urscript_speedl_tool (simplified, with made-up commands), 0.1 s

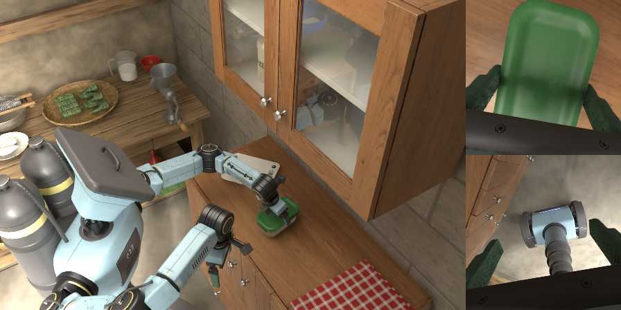R -86 1114 725, 0 100 0, -26 0 -96, 110. L 103 1330 1084, 24 95 21, 65 0 -76, 97. Camera 1402, -3 68 73, 100 5 0

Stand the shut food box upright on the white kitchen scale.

right: speedl(in_tool([0.000, 0.000, 0.000, 0.00, 0.00, 0.00]), a=5)
right: rq_move(0)
left: speedl(in_tool([0.028, 0.000, -0.089, 0.00, 0.00, 0.00]), a=5)
left: rq_move(53)
